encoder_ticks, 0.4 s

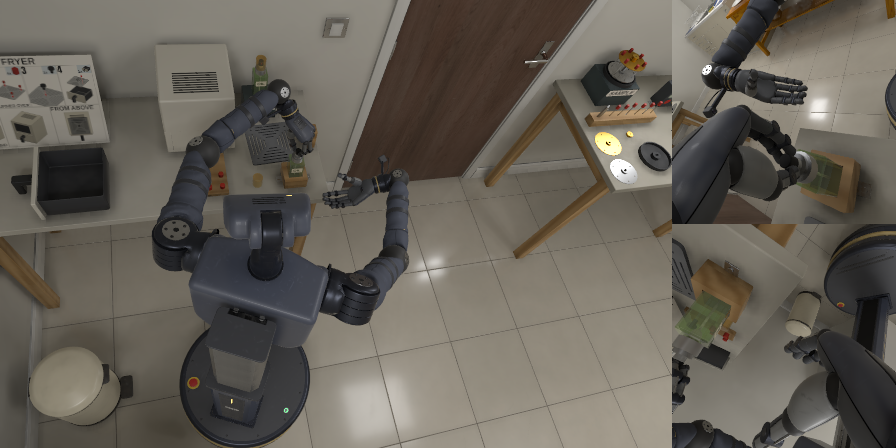R joints 47 22 -31 53 106 -105 91, 540 -101 990, -35 90 28, -20 22 -95, 96, tips 15 -12 123, 21 106 124, 4 106 125, -13 107 122, -28 104 102. L joints 76 14 -63 48 102 -90 -78, 615 49 1022, 1 -3 -100, 35 94 -3, 10, tips 17 -34 124, 23 -60 125, 6 -58 125, -10 -42 56, -22 -41 51. Torso joints 751. Base. Camera -372 -77 2351, 49 -4 -87, 24 -95 18
2579,2301,1691,2653,3248,850,3087,96,15,-12,123,21,106,124,4,106,125,-13,107,122,-28,104,102,2911,2203,1334,2600,3205,1030,1155,10,17,-34,124,23,-60,125,6,-58,125,-10,-42,56,-22,-41,51,751,0,0,2048

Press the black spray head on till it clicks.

2580,2301,1691,2652,3248,850,3086,96,15,-12,123,21,106,124,4,106,125,-13,107,122,-28,104,102,2911,2204,1334,2600,3203,1030,1156,12,16,-32,124,23,-61,125,6,-60,125,-11,-43,56,-21,-41,52,751,0,0,2048
